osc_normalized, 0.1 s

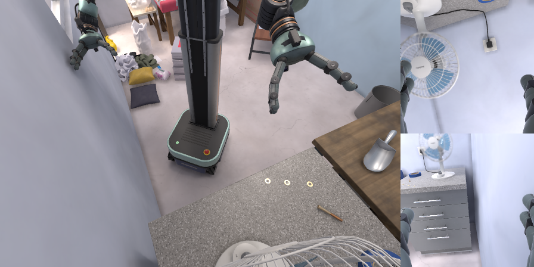R 301 -264 1042, 72 68 -11, 69 -73 -2, 126, tips 0 -75 146, 12 74 147, -12 74 147. L 391 448 1166, 80 52 -31, -46 85 25, 126, tips 0 75 145, 12 -74 147, -12 -74 147. Camera 728 348 1455, -50 -23 -84, -36 93 -4

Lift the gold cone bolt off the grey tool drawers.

[0.001, 0.000, -0.003, 0.000, 0.000, 0.000, -1.00, 0.000, 0.000, 0.000, 0.000, 0.000, 0.000, 0.000, 0.000, 0.000, 0.001, 0.000, -0.003, 0.000, 0.000, 0.000, -1.00, 0.000, 0.000, 0.000, 0.000, 0.000, 0.000, 0.000, 0.000, 0.000]
